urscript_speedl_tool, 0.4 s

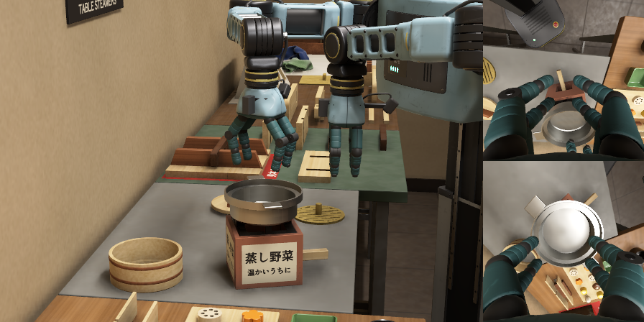R 34 397 1411, 0 100 0, 84 0 -54, 66, tips 19 -41 131, 19 41 131, -19 41 131, -19 -41 131. L 185 411 1409, 0 100 0, -8 0 -100, 25, tips 19 21 131, 19 -21 131, -19 -21 131, -19 21 131. Base. Camera 1471, 0 27 96, 100 1 0

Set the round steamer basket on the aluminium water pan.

speedl(in_tool([-0.003, -0.001, 0.001, 0.00, 0.00, 0.00]), a=5) # right
rq_move(104) # right
set_thumb([0.000, 0.000, 0.000]) # right
set_index([0.000, 0.000, 0.000]) # right
set_middle([0.000, 0.000, 0.000]) # right
set_ring([0.000, 0.000, 0.000]) # right
speedl(in_tool([-0.002, 0.002, 0.001, 0.00, 0.00, 0.00]), a=5) # left
rq_move(197) # left
set_thumb([0.000, 0.000, 0.000]) # left
set_index([0.000, 0.000, 0.000]) # left
set_middle([0.000, 0.000, 0.000]) # left
set_ring([0.000, 0.000, 0.000]) # left
set_base([0.065, 0.044, -0.409])
